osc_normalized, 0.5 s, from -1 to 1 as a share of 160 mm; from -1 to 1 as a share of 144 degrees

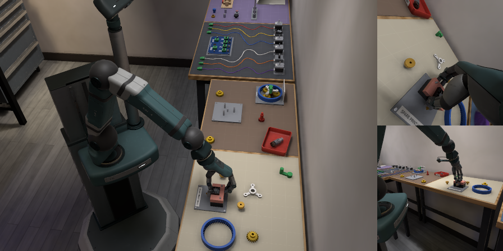R 476 278 51, 10 -22 -97, 60 79 -12, 41, tips 16 18 124, 23 75 125, 6 74 125. Base. Camera 1146 -165 1117, -65 33 -68, 50 87 -5

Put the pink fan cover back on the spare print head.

[0.000, 0.000, 0.000, 0.000, 0.000, 0.000, -0.25, -0.014, -0.107, 0.007, 0.003, 0.081, 0.004, 0.002, 0.086, 0.005, 0.000, 0.000, 0.000]
